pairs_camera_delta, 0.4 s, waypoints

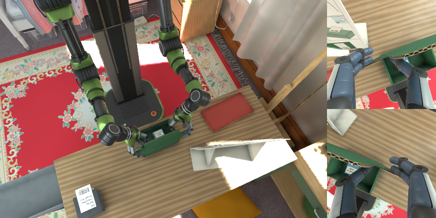R -105 198 1186, 34 63 70, -62 71 -34, 36, tips 0 -27 145, 12 26 147, -12 27 146. L 89 120 1225, -3 78 63, -100 -4 1, 36, tips 0 27 145, 12 -26 146, -12 -27 146. Base. Camera 2198, 1 -42 -91

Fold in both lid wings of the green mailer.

R: position x=-8 y=-17 z=+10 rotation rx=-2.8 ry=+13.3 rz=+23.9 grip=-21 thumb thumb_x=+0 thumb_y=+12 thumb_z=-4 index index_x=+0 index_y=-10 index_z=-2 middle middle_x=+0 middle_y=-10 middle_z=-2 | L: position x=-10 y=-17 z=+10 rotation rx=-2.8 ry=-11.2 rz=-24.8 grip=-20 thumb thumb_x=+0 thumb_y=-12 thumb_z=-3 index index_x=+0 index_y=+10 index_z=-2 middle middle_x=+0 middle_y=+10 middle_z=-2 | base forward=+0 left=+0 turn_left=+0.0
